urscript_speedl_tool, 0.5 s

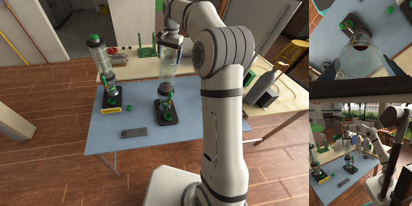R 76 370 628, 1 100 1, -86 0 51, 98. Base. Camera 1544, 0 76 65, 100 0 0

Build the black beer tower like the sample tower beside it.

speedl(in_tool([-0.001, 0.000, -0.008, 0.00, 0.00, 0.00]), a=5)
rq_move(51)
set_base([0.000, 0.000, 0.000])
